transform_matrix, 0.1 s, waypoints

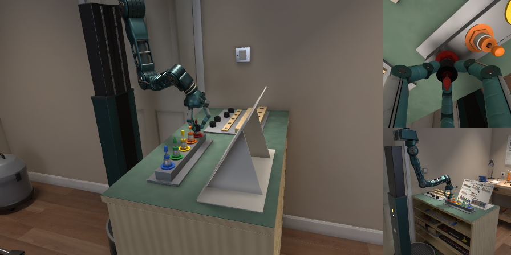R 440 -137 947, -1 0 -100, -91 -42 1, 28, tips 0 -22 151, 19 11 151, -19 11 152. Base. Camera 905 -1141 1332, -41 85 -33, 91 42 -7
matrix: 0.416 -0.909 -0.010 0.440 -0.909 -0.416 0.003 -0.137 -0.007 0.008 -1.000 0.947; gripper: 0.028; thumb: 0.000 -0.022 0.151; index: 0.019 0.011 0.151; middle: -0.019 0.011 0.152
base: 0.000 0.000 0.000

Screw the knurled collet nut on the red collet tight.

matrix: 0.139 -0.990 -0.004 0.441 -0.990 -0.139 0.001 -0.137 -0.002 0.003 -1.000 0.948; gripper: 0.014; thumb: 0.000 0.001 0.139; index: -0.009 -0.005 0.132; middle: 0.011 -0.006 0.132
